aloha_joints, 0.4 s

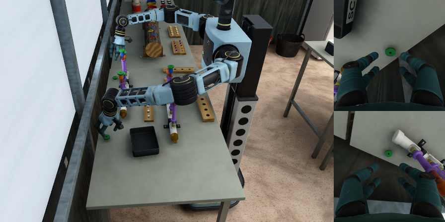R joints 91 55 -96 69 -77 69 70, 606 -339 146, 23 25 -94, -54 84 9, 41, tips 19 -29 131, 19 29 131, -19 29 131, -19 -29 131. L joints 89 42 -108 66 -73 56 59, 617 258 69, 20 -24 -95, 76 64 0, 46, tips 19 31 131, 19 -31 131, -19 -32 131, -19 31 131. Torso joints 690. Base. Camera 442 1222 904, -8 -79 -61, -100 9 2
[1.555, 0.739, -1.884, 1.160, -1.277, 0.986, 1.030, 0.41, 0.019, 0.031, 0.131, 0.019, -0.031, 0.131, -0.019, -0.032, 0.131, -0.019, 0.031, 0.131, 1.588, 0.952, -1.676, 1.212, -1.336, 1.201, 1.227, 0.37, 0.019, -0.029, 0.131, 0.019, 0.029, 0.131, -0.019, 0.029, 0.131, -0.019, -0.029, 0.131, 0.690, 0.000, 0.000, 0.000]

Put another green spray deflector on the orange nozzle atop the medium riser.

[1.489, 0.715, -1.855, 1.124, -1.262, 0.849, 1.051, 0.41, 0.019, 0.032, 0.131, 0.019, -0.031, 0.132, -0.019, -0.031, 0.132, -0.019, 0.031, 0.131, 1.447, 0.834, -1.730, 1.092, -1.354, 0.974, 1.213, 0.37, 0.019, -0.029, 0.131, 0.019, 0.029, 0.131, -0.019, 0.029, 0.131, -0.019, -0.029, 0.131, 0.689, 0.000, 0.000, 0.000]
